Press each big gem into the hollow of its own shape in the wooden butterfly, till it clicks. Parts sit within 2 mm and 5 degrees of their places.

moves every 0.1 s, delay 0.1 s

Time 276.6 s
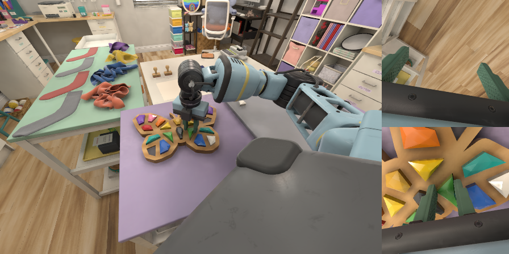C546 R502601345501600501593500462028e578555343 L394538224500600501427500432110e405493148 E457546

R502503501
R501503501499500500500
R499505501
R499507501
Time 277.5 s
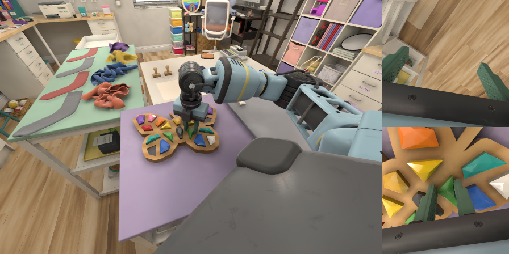C546 R502603345500600500593500462028e578556343 L394538224499600501427500432110e405493149 E457546

R500508500
R500504500
R500501500
R500499500
R500498500
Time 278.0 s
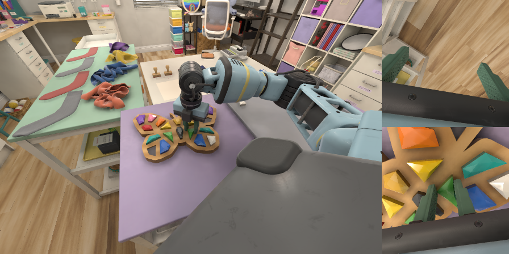C546 R502602345500600500593500462028e579556343 L394538224500600501427500432110e405493148 E457546

hold
hold
R500500500
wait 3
R500500500500500500510
R500500500500500500505
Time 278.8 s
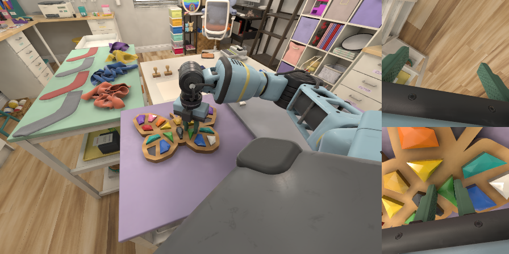C546 R502602345500600501593500462030e579556343 L394538224500600501427500432110e405493148 E457546

hold
hold
R500498500
R500493500
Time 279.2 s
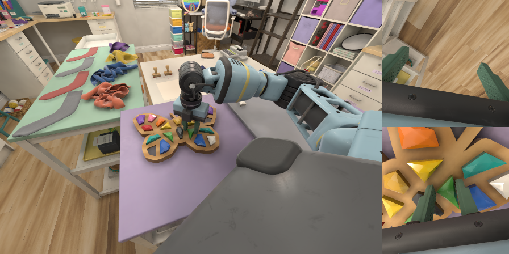C546 R502602345500600500593500462033e579556343 L394538224500600501427500432110e405493148 E457546

R500487500
R500483500
R503482502500501500500
R508485506500503500500
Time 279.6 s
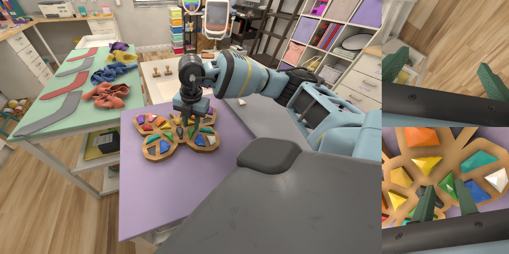C546 R502596345500600500593500462033e578554343 L394538224500600501427500432110e405493148 E457546

R516490513500506500525
R526495522500511500500
R535499529500515500500
R541500533499517500500
